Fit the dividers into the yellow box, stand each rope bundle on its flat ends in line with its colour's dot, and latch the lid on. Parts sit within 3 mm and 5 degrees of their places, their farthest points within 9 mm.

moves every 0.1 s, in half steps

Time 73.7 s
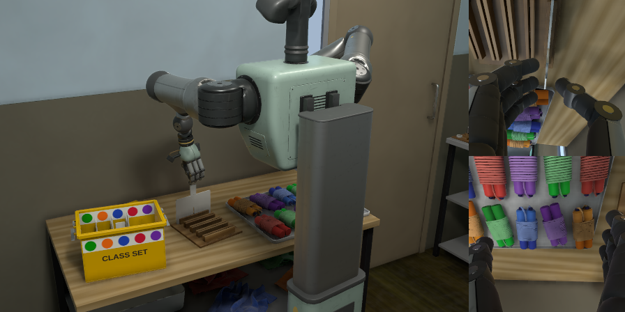C521 R552674722499600500417499444126t500425645i523574647m500574647r477574647e613560707 L457694707511599509440500580019t500519645i523482646m500483646r477482646e443586634

hold
hold
hold
hold
L499500494
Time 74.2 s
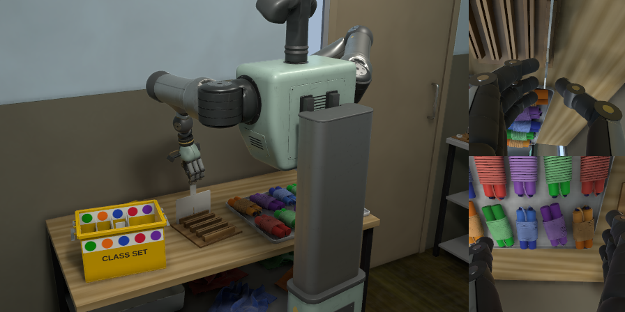C521 R552674722499600500417499444126t500425645i523574647m500574647r477574647e613560707 L457694707511599509440499580019t500519645i523482646m500483646r477482646e443586634

hold
L499498494
hold
hold
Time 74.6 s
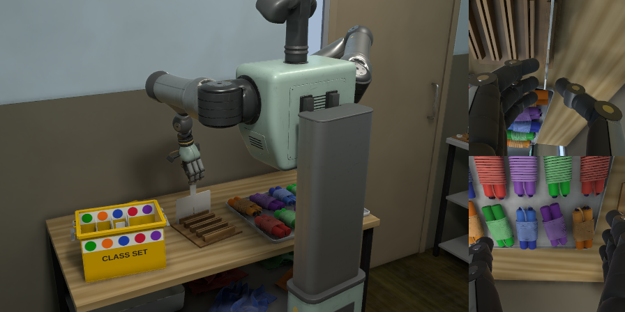C521 R552674722499600500417499444126t500425645i523574647m500574647r477574647e613560707 L457694707511599509440499580019t500519645i523482646m500483646r477482646e443586634

hold
L499508496
L501520496
L501534496
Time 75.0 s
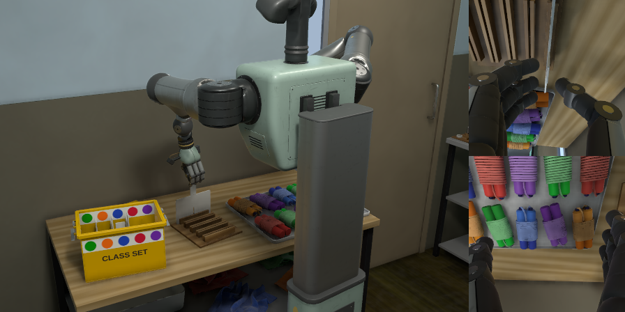C521 R552674722499600500417499444126t500425645i523574647m500574647r477574647e613560707 L457697707511599509440499580019t500519645i523482646m500483646r477482646e443588634

L499538496
L499534494
L499522496
hold
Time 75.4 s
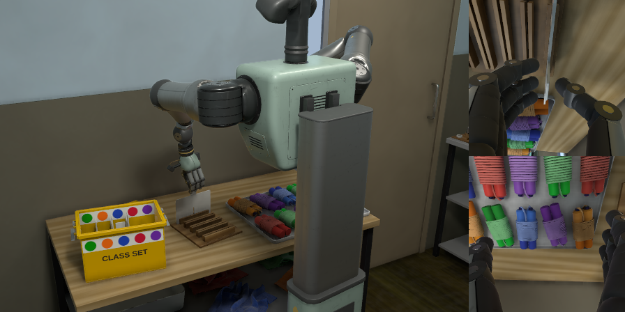C521 R552674722499600500417499444126t500425645i523574647m500574647r477574647e613560707 L457704707511599509440500580019t500519645i523482646m500483646r477482646e446593635

hold
L499498496
hold
Lt500491500m500508500
Lt500489499m500514495
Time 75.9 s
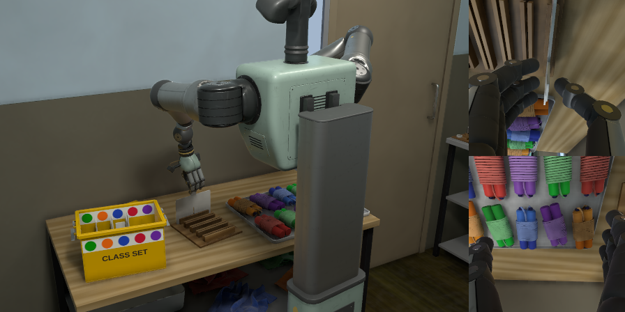C521 R552674722499600500417499444126t500425645i523574647m500574647r477574647e613560707 L457704707511599509440499580013t500516645i523482646m500486646r477482646e446593635

Lm500514495
Lm500512494
Lt500495499m500511495
Lt500492499m500513494
Lt500490498m500514493
Lt500487497m500514492
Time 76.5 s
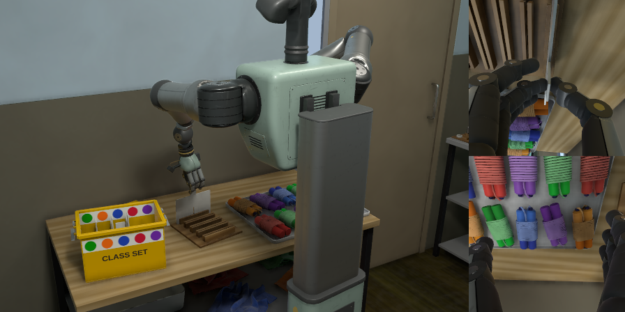C521 R552674722499600500417499444126t500425645i523574647m500574647r477574647e613560707 L457704707511599509440499580000t500510645i523482646m500495643r477482646e446593635

Lt500485495
Lt500484493
hold
hold
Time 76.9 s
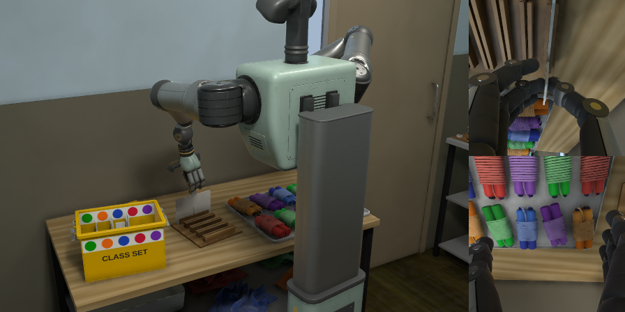C521 R552674722499600500417499444126t500425645i523574647m500574647r477574647e613560707 L457704707511599509440499580000t500507645i523482646m500492644r477482646e446593635

L501490496
L501476496
L499450496e494462499
L499428494
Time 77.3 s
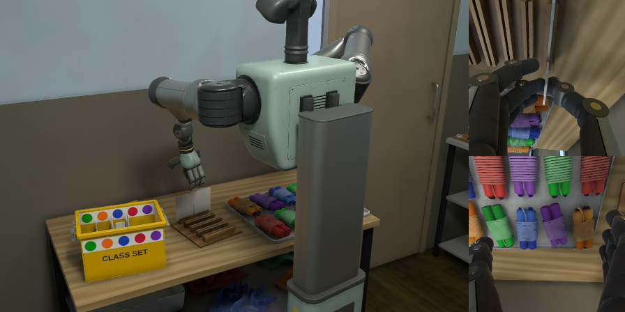C521 R552674722499600500417499444126t500425645i523574647m500574647r477574647e613560707 L457699707511599509440499580000t500507645i523482646m500492644r477482646e444589635

L498406492
L497394488500498498500
L492390483498496498500
L488390474498494500500
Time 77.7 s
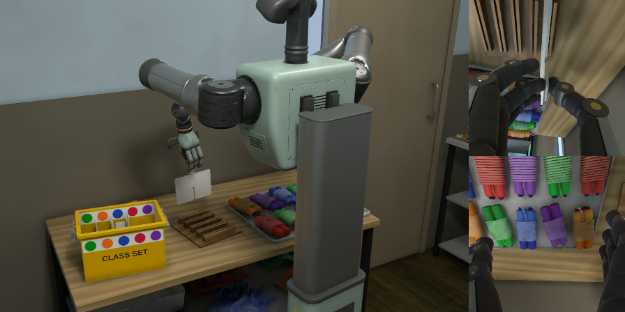C521 R552674722499600500417499444126t500425645i523574647m500574647r477574647e613560707 L456677705511599509439499579000t500507645i523482646m500492644r477482646e438574630

L481400461500490500500
L474404448500484498500
L466424432500480498500
L459442417500476500500e446462426
